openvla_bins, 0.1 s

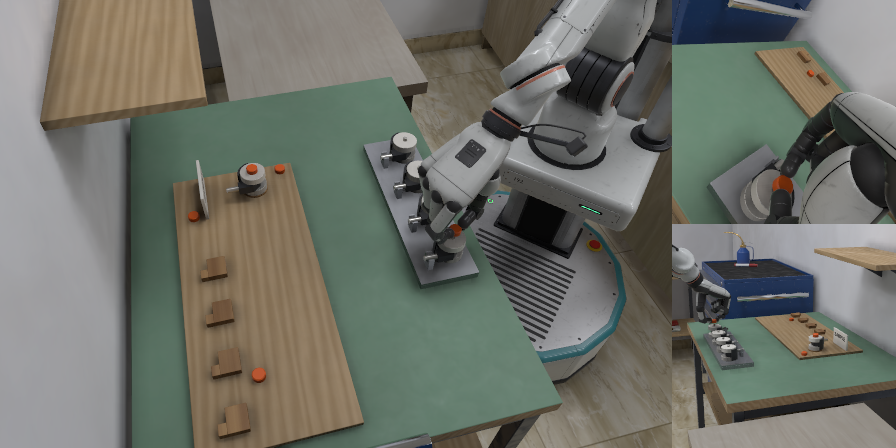R 207 15 970, -3 66 75, -79 44 -42, 7, tips 24 46 154, 25 84 156, 9 64 89, -14 61 80, -31 59 72. Base. Camera 827, -1 -64 -77

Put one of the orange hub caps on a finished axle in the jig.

127 129 129 128 128 128 0 128 128 128 128 128 128 128 128 128 128 128 128 128 128 128 128 128 128
